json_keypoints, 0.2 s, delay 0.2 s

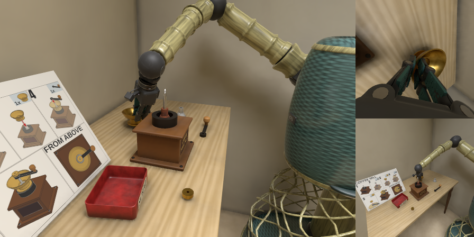R 769 5 64, 27 -34 -90, 55 -71 44, 9. Camera 558 778 388, 8 -92 -39, -99 -10 3
{"arm": {"points": [736.2, 45.6, 172.1, 761.0, 15.1, 57.8, 777.1, -5.5, 70.5]}}

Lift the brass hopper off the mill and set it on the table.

{"arm": {"points": [735.7, 46.2, 163.3, 763.2, 11.9, 51.2, 774.5, -2.5, 60.2]}}
